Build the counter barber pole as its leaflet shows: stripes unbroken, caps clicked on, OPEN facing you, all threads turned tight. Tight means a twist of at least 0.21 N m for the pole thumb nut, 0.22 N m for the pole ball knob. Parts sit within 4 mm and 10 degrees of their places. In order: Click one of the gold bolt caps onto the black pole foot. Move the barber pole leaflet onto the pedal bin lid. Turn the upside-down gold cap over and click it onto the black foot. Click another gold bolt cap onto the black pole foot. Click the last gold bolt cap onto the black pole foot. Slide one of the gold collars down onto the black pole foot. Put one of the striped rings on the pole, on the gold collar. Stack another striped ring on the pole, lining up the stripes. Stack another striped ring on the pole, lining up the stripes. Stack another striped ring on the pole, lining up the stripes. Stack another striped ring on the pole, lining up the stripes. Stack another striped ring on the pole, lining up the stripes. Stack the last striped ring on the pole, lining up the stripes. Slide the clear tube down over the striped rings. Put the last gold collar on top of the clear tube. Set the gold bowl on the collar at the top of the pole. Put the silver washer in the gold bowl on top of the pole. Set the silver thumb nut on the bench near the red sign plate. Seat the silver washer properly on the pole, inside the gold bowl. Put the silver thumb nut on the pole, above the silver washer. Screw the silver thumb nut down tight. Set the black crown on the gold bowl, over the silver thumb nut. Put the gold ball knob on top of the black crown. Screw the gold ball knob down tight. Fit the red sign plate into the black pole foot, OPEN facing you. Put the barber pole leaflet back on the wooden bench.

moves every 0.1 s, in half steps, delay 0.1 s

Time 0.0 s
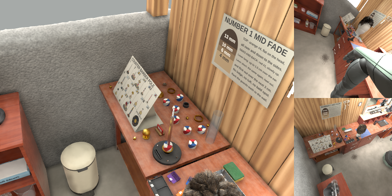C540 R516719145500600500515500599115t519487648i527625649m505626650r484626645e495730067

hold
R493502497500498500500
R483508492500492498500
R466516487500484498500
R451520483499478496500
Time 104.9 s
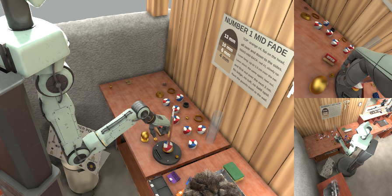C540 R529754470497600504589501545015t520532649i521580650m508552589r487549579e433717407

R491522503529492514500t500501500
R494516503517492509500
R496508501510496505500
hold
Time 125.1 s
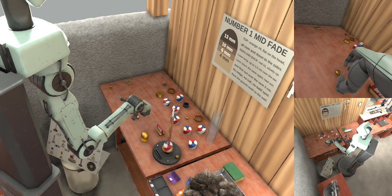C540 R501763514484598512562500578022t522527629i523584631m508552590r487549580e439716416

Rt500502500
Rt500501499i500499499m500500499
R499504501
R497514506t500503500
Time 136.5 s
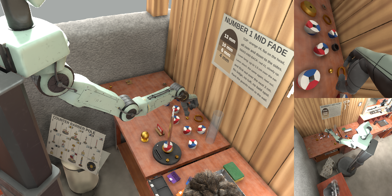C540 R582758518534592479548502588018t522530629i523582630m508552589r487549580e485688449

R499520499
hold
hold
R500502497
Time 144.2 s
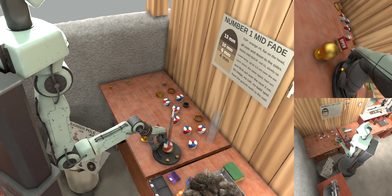C540 R532767459531592475564499577004t521538628i524568630m508554576r487551568e425717403

hold
hold
hold
R500502500t502509497i502492496
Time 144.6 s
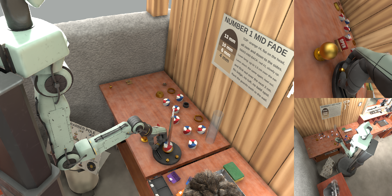C540 R532768459532591475564499577004t521538628i524568630m508554576r487551568e425717402

R497496500t501505498i501496498
R499490501t500499500i500499500
R500490500i500500499
R499490501t500499500i500500499
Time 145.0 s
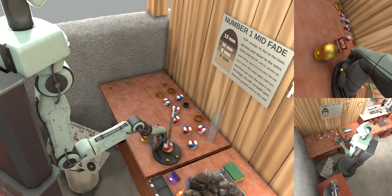C540 R532766459532591475564499577005t521537628i524569631m508554576r487551568e425717402

R491484505t500499500i500502500
R484472512t500497500i499505500m500499503r500499503
R475456523499500501500t501494500i499509500m500498508r500499506
R468444536t501494501i499509500m500498509r500499506
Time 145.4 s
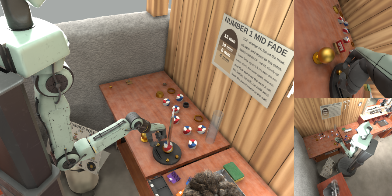C540 R528760462532591475564499577010t521534628i524574630m508553580r487550571e424717402

R461440552t501497500m500500507r500499507
R455444569501498501500m499500505r500499506
R449442586i499503500m499500504r500499504
R443440600500498503500r500499502
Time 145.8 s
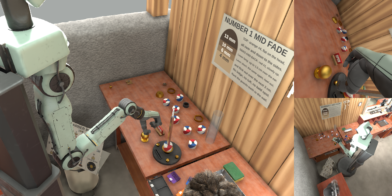C540 R519747477532591475563499577016t522531628i523581630m508552588r487549579e428717404

R438444607501498504500
R437448608501498504500
R435456610501496504500
R432460612503496506500
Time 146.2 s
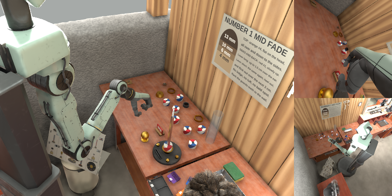C540 R505736500531592476562500578017t522531628i523582630m507552589r487548579e436716418

R432466612503494506500
R432472612503494503500
R431476614503494503500
R431476614503494506500
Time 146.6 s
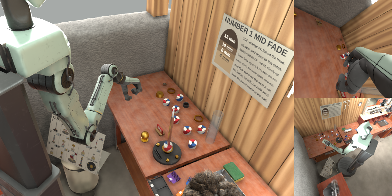C540 R489729525530593478559500581017t522531628i523582630m507552589r487548579e438712436

R432476612
R434474614503496503500
R434472614503496503500
R434470614504496504500
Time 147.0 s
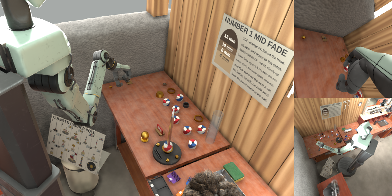C540 R474724550528594480557501582017t522531628i523582630m507552589r487548579e435703457

R437470614
R438470612
R441470607503498503500
R446470597
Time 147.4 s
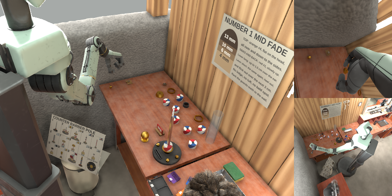C540 R460717575526594480556502583017t522531628i523582630m507552589r487548579e430687477

R453474585504498502500
R461478572504498502500
R473484553
R485490533
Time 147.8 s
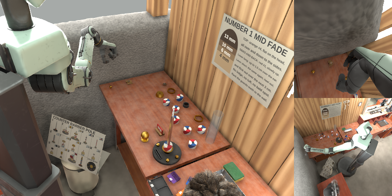C540 R451712590526595481555501583017t522531628i523582630m507552589r487548579e427675488

R494496517
hold
hold
hold
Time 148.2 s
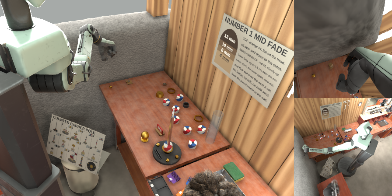C540 R450712593526595482555501583017t522531628i523582630m507552589r487548579e426670491

hold
R501504501
R501514501e501514499
R501524499e501528499
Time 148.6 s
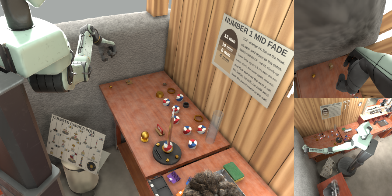C540 R450713593526595482555501583017t522531628i523582630m507552589r487548579e426671491

R501534499e501538499
R500540500e500542500
R500550500e501546499
R500554500e500546497
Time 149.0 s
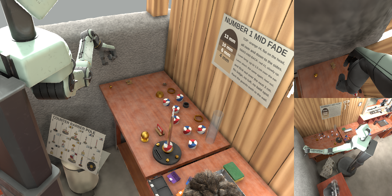C540 R450721593526595482555501583017t522531628i523582630m507552589r487548579e426677491

R500550500e500544497
R500544500e501542499
R500538500e500542500
R500542500e500544500
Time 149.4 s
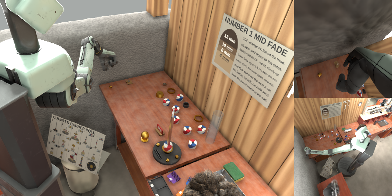C540 R450732593526595482555501583017t522531628i523582630m507552589r487548579e426687491

R500544500e500544500
R500542500e501544499
R500540500e500544500
R500542500e500544500
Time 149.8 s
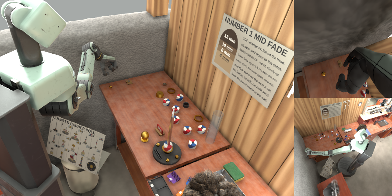C540 R450742593526595482555501583017t522531628i523582630m507552589r487548579e426699491

R500544500e500544500
R500544500e501544499
R500544500e501544499
R500544500e501544499
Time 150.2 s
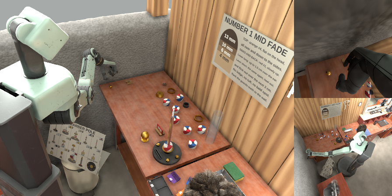C540 R450752593526595482555501583017t522531628i523582630m507552589r487548579e426709491

R500542500e501544499
R500540500e500544500
R500536500e500544500
R500526500e500538500
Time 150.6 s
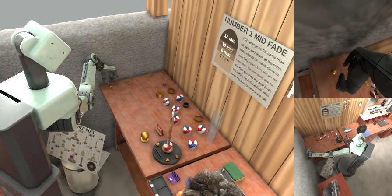C540 R450761593526595482555501583017t522531628i523582630m507552589r487548579e426719491

R500516500e500522500
hold
hold
R500512497
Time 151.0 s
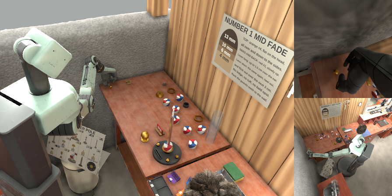C540 R450763593526595482555501583017t522531628i523582630m507552589r487548579e426722491

R500524497
R501532499503498500500
R501530499
R501524499
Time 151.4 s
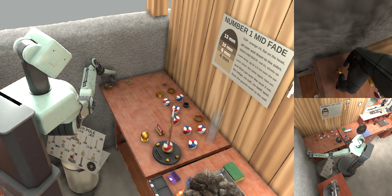C540 R450768593526595483555500584017t522531628i523582630m507552589r487548579e426723490

R500516500
hold
R500504500
R500500500t500501500i500498500
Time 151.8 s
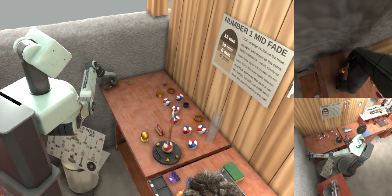C540 R450771593526595484555500584017t522531628i523582630m507552589r487548579e426725489

Rt500505500i501495500
hold
Ri501495500
Ri500495500
Rt500501500i500495500
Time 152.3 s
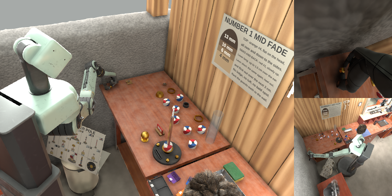C540 R450771593526595484555500584010t522536628i524577630m507552589r487548579e426725489

Rt500502500i500495500
Rt500503500i501495500
Rt500503500i501495500
Rt500500499i500499499
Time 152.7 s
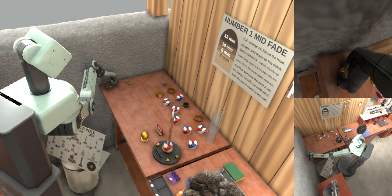C540 R450771593526595484555500584005t522537629i524572631m507552589r487548579e426725489

Rt500502498i500498498m500500497r500500498
Rm501500496r500500496
Rt501504499i501497499
Rm500500496r500500496
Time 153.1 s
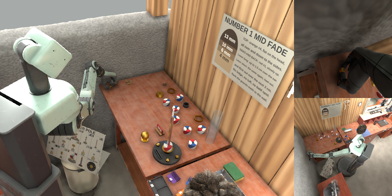C540 R450771593526595484555500584004t522538628i524571630m508552587r487548577e426725489

Ri500496499m500500496r500500497
R500494500i500496499m500500496r500500497
R500486500t500503499m500500496r500501497
R500478500
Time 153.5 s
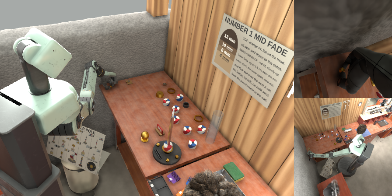C540 R450770593526595484554500584004t523538628i524570631m508552581r487548572e426724489

R501474499m500501498r500501498
R500472500
R500476500m500501499r500502499
hold
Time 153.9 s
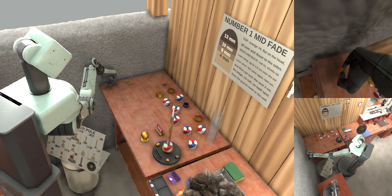C540 R450765593526595484554500584004t522538628i524570631m508553579r487550570e426724490

R500496500
hold
hold
R510496488500504500500
R522492474500506500500
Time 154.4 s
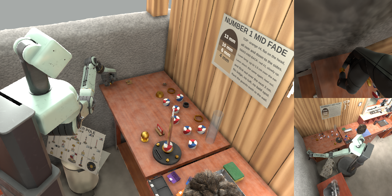C540 R450764593526595484555500584004t522538628i524570631m508553578r487551570e426724490

R536488456500510500500
R547484439499514499500
R562482420497518500500
R575482408499520501500
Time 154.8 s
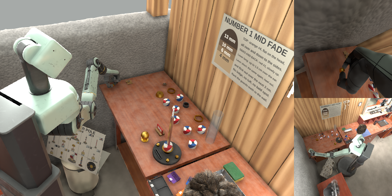C540 R459761582525595482562499579004t522538628i524570631m508553578r487551570e430733483

R581486400497520500500
R583488395497520500500
R584490394497518500500
R586492395496518498500
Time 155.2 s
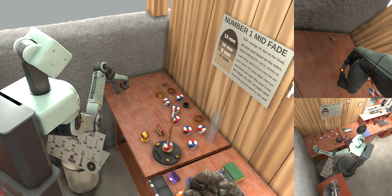C540 R477757559521596479573499569004t522538628i524570631m508553578r487551570e438744471

R587492394496518498500
R586494395497518500500
R584494394497518500500
R584494394497518500500
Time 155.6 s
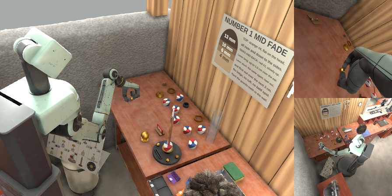C540 R495756536518595476581500559004t522538628i524570631m508553578r487551570e446751460

R586492395497518500500
R587492394497518500500
R587494394499518499500
R584494394499520499500
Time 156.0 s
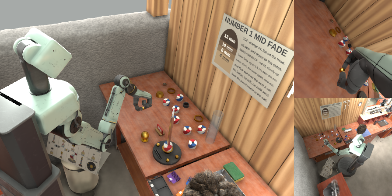C540 R512754515515595474587500549004t522538628i524570631m508553578r487551570e451754453

R583494393497520500500
R583494393497520500500
R582496391497524497500
R576496391497528497500
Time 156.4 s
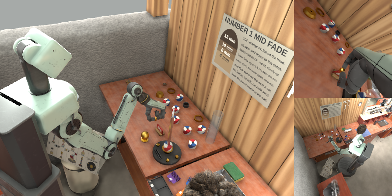C540 R530753492510595472593500536004t522538628i524570631m508553578r487551570e459756444

R557502397497534500500
R536510409499540499500
R516528435499534499500
R506544462497524500500
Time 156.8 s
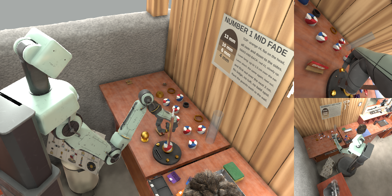C540 R542754467502595470600500508004t522538628i524570631m508553578r487551570e464758436

R502544485497512500500
R500532497499504499500
R499518501
hold
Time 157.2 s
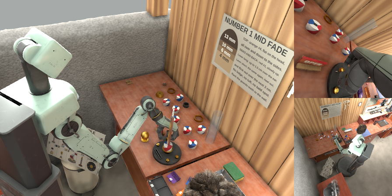C540 R543763464500595469600500500004t522538628i524570631m508553578r487551570e461759433

hold
hold
R501502499t501506498i501494497
R501506499t502508497i502492496m500500499r500500499
R499510499t502509497
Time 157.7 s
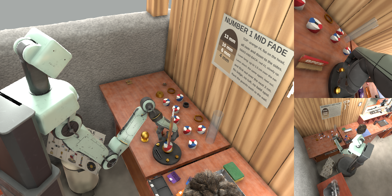C540 R543763464500595469600500500004t523538628i524570630m508553578r487551569e461760433

R499510499i501491496m500500498r499500498
R500510500500498500500t501509497i501491496
R500512500
R500512500
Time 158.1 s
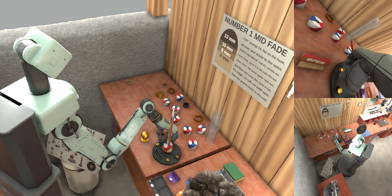C540 R543766464500595469600500500003t523539629i524569631m508553576r486551567e460760432

R500512500
R500512500
R500512500
R500514500
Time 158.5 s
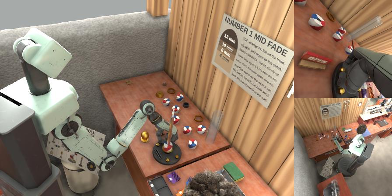C540 R543768464500595469600500500003t522539628i524569630m508553576r486551567e459761431

R500516500
R499520501
R499524501
R501502501500500500500
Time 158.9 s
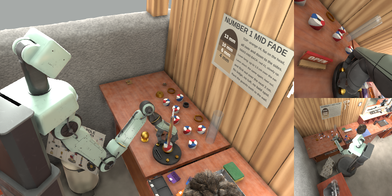C540 R543768464501595470600499500004t522538628i525569629m508553576r486551567e458761430

R501500501499500501500
hold
R500504500
hold
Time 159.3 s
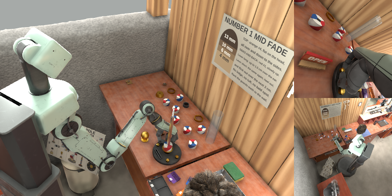C540 R543768464501595470600499500004t522538628i524569630m508553576r486551567e458761431

hold
R499496501t501508497i501493497
R499490501500500503500t500503499i500497499
R500492500t500499500i500500499
R499492501i500500499
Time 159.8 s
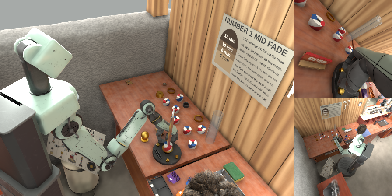C540 R543767464500595469600500500004t522538629i524570631m508553576r486551567e459761431

R498488510t500499499i500500499
R499484520t500498500i500501500
R502478534t500497500i500503500m500500501r500499501
R500470544t500494501i499508500m500499506r500498506
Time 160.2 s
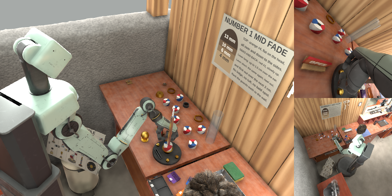C540 R543763468500595469600500500007t522536628i524571630m508553576r486551568e462759435

R498468545i499509500m500500507
R500470541t500498500m500500507r501499507
R500478533m500500507r501499506
R501488518m500499506r500499505
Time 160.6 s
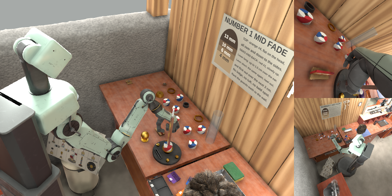C540 R542757477500595469600500500015t522532629i523580630m508553585r487549576e465755442

R501494510r500500503
hold
Rr500500501
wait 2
Rt501498505i499505507
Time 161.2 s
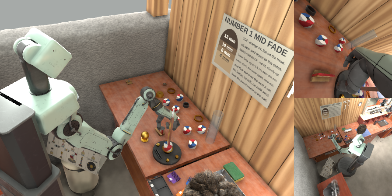C540 R543757478500595469600500500015t522532628i523580631m508552589r486548580e466754443

Rt501486516i497518517
Rt502469519i497534517
Rt500466513i498533509
Rt499472503i500523500
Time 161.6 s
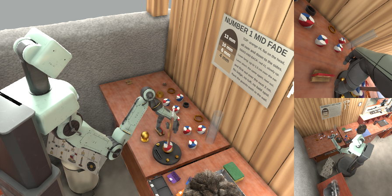C540 R543757478500595469600500500052t523509647i520609650m508552589r486548580e466754443

Rt496486499
Rt497493499i500504499
Rt498497499
hold
R498496504499496499500t500508501i500490502
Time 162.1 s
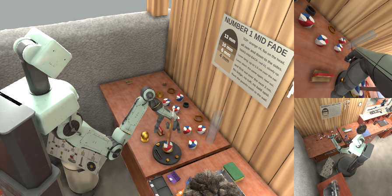C540 R543757478500595469600500500082t520488648i520625648m508552589r486548580e466754443

R495492513496490498500t500511501i500486502
R492488527492484500500t500513501i500486501
R489482541489476500500t500511500i500489500
R489478559487468498500t500511500i500490500
